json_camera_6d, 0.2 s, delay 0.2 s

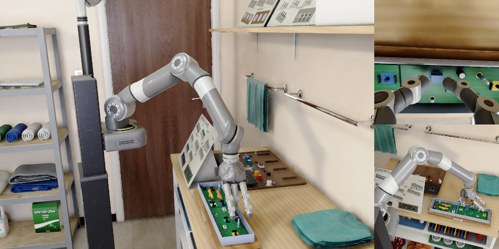R 172 306 1400, 4 98 20, 15 19 -97, 21, tips 0 -24 175, 30 124 158, 0 20 178, -30 121 160. Base. Camera 738, -4 -97 -26
{"arm": {"position": [0.172, 0.306, 1.400], "rotation": [0.987, -0.074, 0.140, 0.151, 0.190, -0.970], "gripper": 0.021, "thumb": [0.000, -0.024, 0.175], "index": [0.030, 0.124, 0.158], "middle": [0.000, 0.020, 0.178], "ring": [-0.030, 0.121, 0.160]}, "base": [0.000, 0.000, 0.000]}

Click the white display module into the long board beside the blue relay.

{"arm": {"position": [0.201, 0.262, 1.465], "rotation": [0.926, -0.124, 0.356, 0.373, 0.163, -0.913], "gripper": 0.026, "thumb": [0.000, -0.026, 0.176], "index": [0.030, 0.125, 0.156], "middle": [0.000, 0.023, 0.178], "ring": [-0.030, 0.124, 0.157]}, "base": [0.000, 0.000, -0.001]}
